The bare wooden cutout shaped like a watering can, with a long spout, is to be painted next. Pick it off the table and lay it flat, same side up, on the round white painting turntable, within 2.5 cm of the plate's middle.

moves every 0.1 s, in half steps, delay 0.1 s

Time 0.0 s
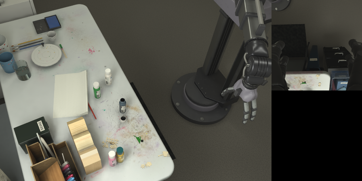C554 R616756416500600500542500409126t518426647i518574647m482574647r482426647e619694440

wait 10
R496500496500508502500t500506500i500494500m500494500r500506500
R490500492498516504500t500512500i500489500m500489500r500511500
R480500486498532508500t500511500i500489500m500489500r500511500
R470498480496546512500t500509499i500490499m500490499r500510499
R462498472494558514500t500506500i500489500m500489500r500511500
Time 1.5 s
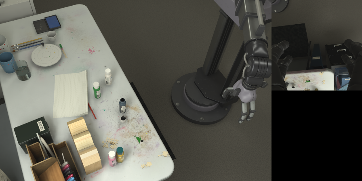C554 R613756414497600499530500404110t518437647i518563647m482563647r482437647e618694439

R458496470490564514500t500505500i500489500m500489500r500511500
R454496470488566516500t500505500i500488500m500488500r500512500
R452494470486568516500t500507500i500489497m500489497r500511497
R452492468484568516500t500508500i500489492m500489492r500511492
R450492468480568516500t500508500i500487486m500487486r500513486
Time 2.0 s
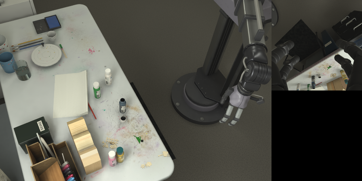C554 R601755406482598497472491404082t518447647i518546646m482546646r482454646e616694433

R448490470478568514500t500509496i500488487m500488487r500512487
R448490472478566514500t500509493i500489492m500489492r500511492
R446488475476564514500t500509490i500492497m500492497r500508497
R446486475472564514500t500512488i500497499m500497499r500503499
R446486477470564512500t500511491i500497500m500497500r500503500
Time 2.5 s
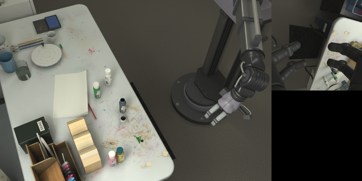C554 R586752398466594494424469443049t518462640i518527631m482527631r482473631e612694426

R446484477468562512500t500508495i500498500m500498500r500502500
R444484479466562512500t500505499
R446482481464560512500t500498502i500492497m500492497r500508497
R446480481462560512500t500502500i500499500m500499500r500501500
R446480481460560512500
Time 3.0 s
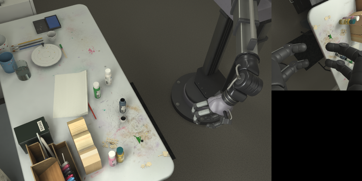C554 R571748391451587491413452505033t518474632i518523630m482523630r482477630e606694422

R448480484458556510500i500503501m500503501r500497501
R448478484456554510500
R448476486456554510500i500501500m500501500r500499500
R450476486454552510500
R452476488452552510500
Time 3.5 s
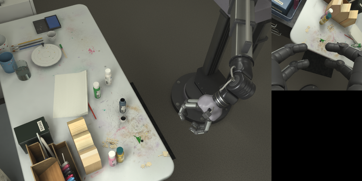C554 R556742387438577488437459566031t518476631i518523630m482523630r482477630e600694418

R452474490450550508500
R456476490452544508500
R464478492460536506500
R476484494470526506500
R486490498482516504500
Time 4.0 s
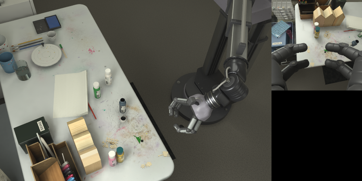C554 R544735384427567486474492596031t518476631i518524630m482524630r482476630e595694417

R492494500
R498498500498502500500
hold
hold
R500502500
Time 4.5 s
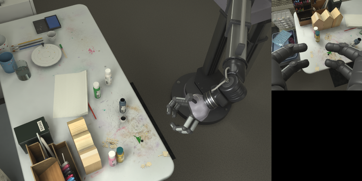C554 R542734383425564486482500598031t518476631i518524630m482524630r482476630e594694416

R500508500e500508502
R500518500e500520502
R500528500e500530502
R500538500e500536500
R500546500e498542500
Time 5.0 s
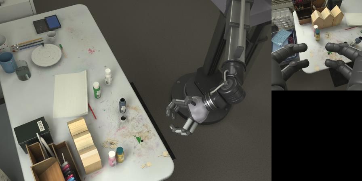C554 R542738383425564486482500598031t518476631i518524630m482524630r482476630e594698416

R500554500e496546500
R500556500e494544500
R500554500e496544500
R500550500e500544500
R500550500e500544500
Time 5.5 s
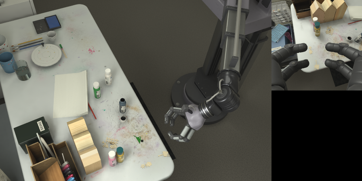C554 R542752383426566486482500598031t518476631i518524630m482524630r482476630e594710416

R500550500e500544500
R500550500e500544500
R500548500e500544500
R500548500e500544500
R500552500e498544500
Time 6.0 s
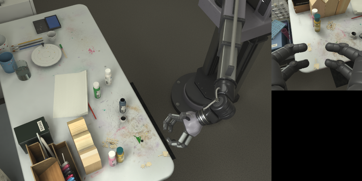C554 R542764383426566486482500598031t518476631i518524630m482524630r482476630e594723416

R500552500e498544500
R500552500e498544500
R500548500e500544500
R500550500e500544500
R500550500e500544500
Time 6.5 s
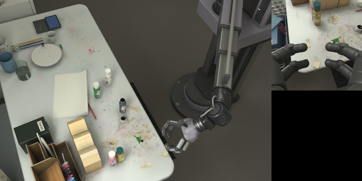C554 R542777383426566486482500598031t518476631i518524630m482524630r482476630e594735416

R500550500e500544500
R500550500e500544500
R500552500e500544500
R500550500e500544500
R500546500e502544502
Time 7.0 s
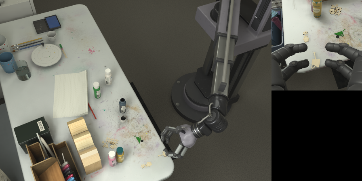C554 R542789383426566486482500598031t518476631i518524630m482524630r482476630e594748416

R500538500e506544502
R500528500e504534502
R500516500e502518502
hold
hold
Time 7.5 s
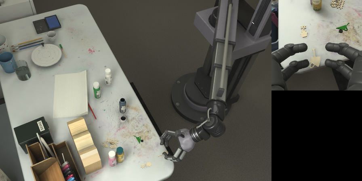C554 R542797383425564486482500598031t518476631i518524630m482524630r482476630e594757416

hold
R500502498
R498506498500498498500
R494510496500498494500
R492514496502498490500
R492514494502498490500
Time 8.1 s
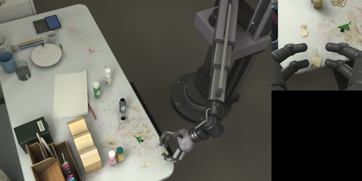C554 R541799383427567485481500598031t518476631i518524630m482524630r482476630e593758416

R492512494502500490500
R494512496
R496508498500500496500
hold
hold
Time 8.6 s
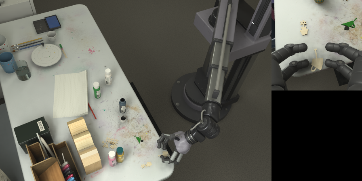C554 R540802382431571486480500598031t518476631i518524630m482524630r482476630e589758414

hold
Rt500502499i500498499m500498499r500502499
Rt500504498i500495498m500495498r500505498
Rt500505500i500495500m500495500r500505500
Ri500496501m500496501r500504501
Rt500502501i500497501m500497501r500503501
Rt500502501i500496501m500496501r500504501
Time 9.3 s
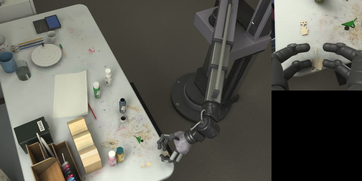C554 R540802382431571486480501598021t518481630i518519630m482519630r482481630e589758414

Rt500503500
Rt500499500i500499500m500499500r500501500
Rt500500499i500497498m500496498r500504498
Rt500501498i500496497m500495497r500505497
Rr500505497
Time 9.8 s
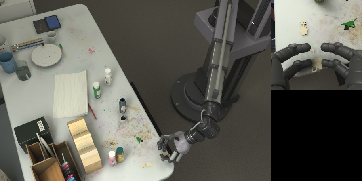C554 R540802382431571486480501598016t518482630i518514630m482517631r482483631e589758414

hold
hold
R500496500e498494500
R500486500e498484500
R500472502e500470500
R500458500e502462500
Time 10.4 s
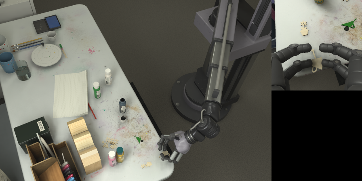C554 R540800382431571486480501598012t518484629i518512628m482517631r482483631e589756414

R500446500e504456500
R500444500e506456500
R500446500e504456500
R500450500e502456500
R500450500e500456500
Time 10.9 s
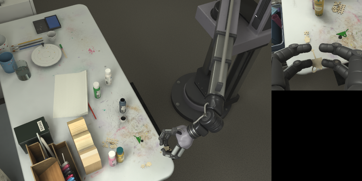C554 R540788382430570486480501598012t518484629i518512628m482517631r482483631e589745415

R500448500e500456500
R500448500e500456500
R500450500e500456500
R500458500e496456498
R500470500e494464498
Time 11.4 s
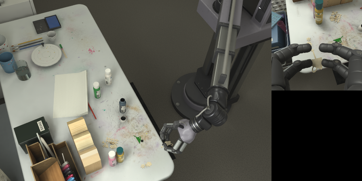C554 R540775382430570486480501598012t518484629i518512628m482517631r482483631e589732415

hold
hold
hold
hold
hold
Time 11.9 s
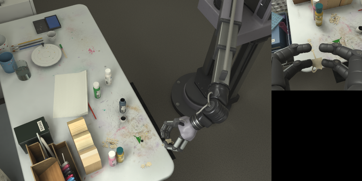C554 R540771382431571486480501598012t518484629i518512628m482517631r482483631e589728415

R492500508502500500500
R480500518
R464498532
R450498546
R435496563500500502500
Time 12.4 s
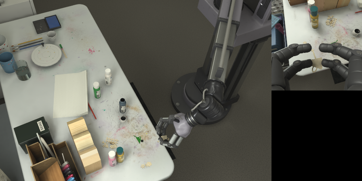C554 R534771387432572486480500598012t518484629i518512628m482517631r482483631e585727418

R425498571
R423498573500500502500
R425498571498498502500
R423496571498498504500
R423496573
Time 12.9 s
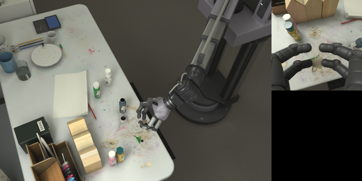C554 R513771406431570485479500598012t518484629i518512628m482517631r482483631e569727435

R425496571
R423496573500500502500
R423496571
R425498571500500504500
R425498571
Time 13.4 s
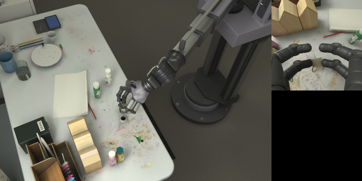C554 R492770425430569485479500598012t518484629i518512628m482517631r482483631e551727453

R423496573
R425496571500500502500
R425496571
R423498573500500502500
R423496571500500502500
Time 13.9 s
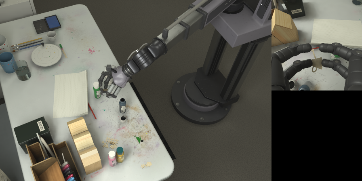C554 R471769444428568484479500598012t518484629i518512628m482517631r482483631e534728470

R423496571500500502500
R423496573500500502500
R425496573500500502500
R423496573500500502500
R423496571500500502500
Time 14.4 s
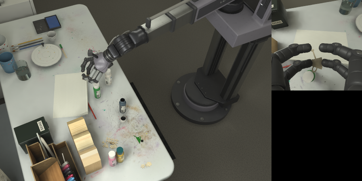C554 R450768464427567484478500598012t518484629i518512628m482517631r482483631e516728487

R425496571500500502500
R425496571500500502500
R423496573500500502500
R423496573500500502500
R425496571500500502500
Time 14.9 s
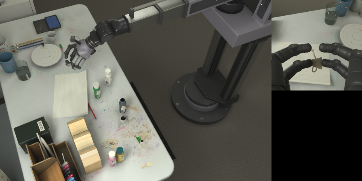C554 R429768483426565483478500598012t518484629i518512628m482517631r482483631e498728503

R423496573500500502500
R423496573500500502500
R425496571500500502500
R423496573500500502500
R423496573500500502500
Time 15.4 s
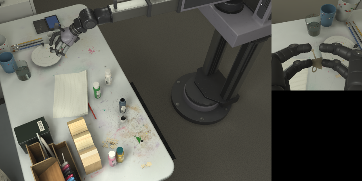C554 R407767502425564483477500597012t518484629i518512628m482517631r482483631e479728520

R427496569500500502500
R431496565500500502500
R441498555
R458498538
R476498524
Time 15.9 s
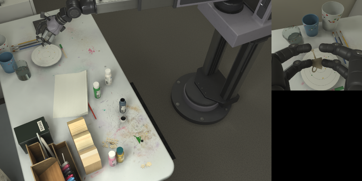C554 R389766519424563482477500597012t518484629i518512628m482517631r482483631e461728535

R490498510
R498498502500500500500
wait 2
R500500500
hold
R500508500e500508500
R500522500e500522500
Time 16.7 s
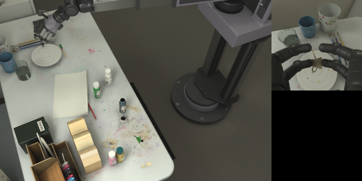C554 R387766521424562482477500597012t518484629i518512628m482517631r482483631e458728537

R500538500e498536500
R500550500e496544500
R500556500e494546500
R500558500e494544500
R500552500e498544500
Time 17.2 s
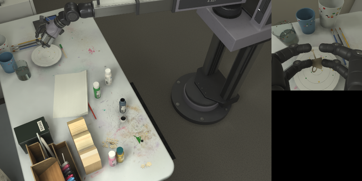C554 R387776521425564482477500597012t518484629i518512628m482517631r482483631e457737537

R500550500e500544500
R500548500e500544500
R500544500e502544500
R500534500e504540502
R500518500e502522502
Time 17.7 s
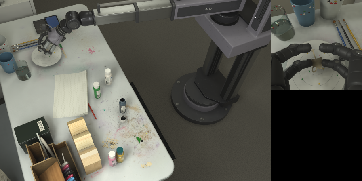C554 R387788521425563482477500597012t518484629i518512628m482517631r482483631e457749537

hold
hold
hold
hold
R500502500
R500506500500500496500
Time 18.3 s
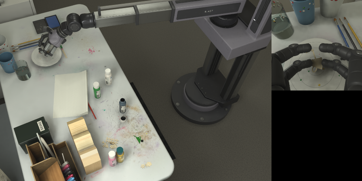C554 R387791521424563482477500597012t518484629i518512628m482517631r482483631e458752537

R500512500502500492500
R502516500502500490500
R502518500502500490500
R502516500502500490500
R500512500502500492500
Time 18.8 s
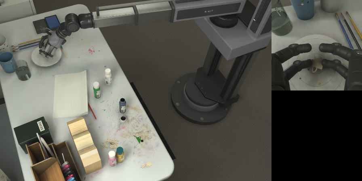C554 R387794521428568483477500597012t518484629i518512628m482517631r482483631e456752537

R500508498502500494500
Rt500497501i500504501m500499498r500501498
Rt500492501i500511502m500506499r500494499
Rt500489501i500515502m500510500r500490500
Rt500492501m500510501r500490501
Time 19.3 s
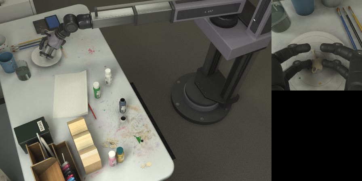C554 R387796521431571484477500597019t518480630i518516629m482518630r482482630e454752536

Ri500507501
hold
hold
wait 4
R500496500
R500484500e498484500
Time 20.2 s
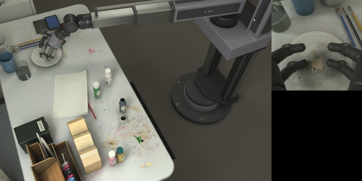C554 R387796521431571484477500597039t518472631i518528631m482528631r482473631e454752536

R500468500e498468500
R500454500e500458502
R500444500e504454502
R500444500e504456502
R500448500e502456502
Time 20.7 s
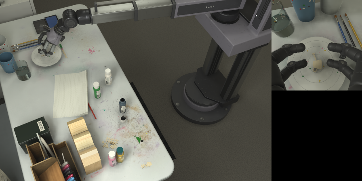C554 R387787521431570484477500597039t518472631i518528631m482528631r482473631e454744536

R500450500e500458502
R500450500e500456502
R500452500e500458500
R500458500e496456500
R500472500e494466500
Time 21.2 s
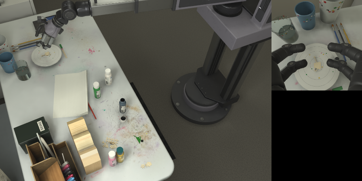C554 R387774521430570484477500597039t518472631i518528631m482528631r482473631e455731536

hold
hold
hold
hold
hold
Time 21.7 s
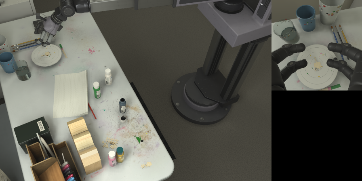C554 R387771521431571484477500597039t518472631i518528631m482528631r482473631e454727536

hold
hold
hold
hold
hold
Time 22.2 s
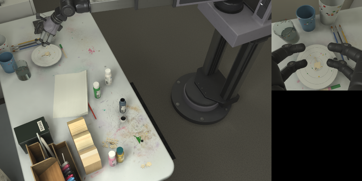C554 R387771521431571484477500597039t518472631i518528631m482528631r482473631e454727536

hold
hold
hold
hold
hold
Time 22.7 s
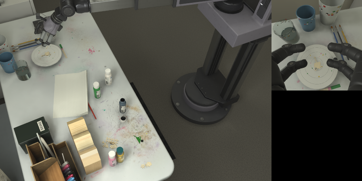C554 R387771521431571484477500597039t518472631i518528631m482528631r482473631e454727536

done
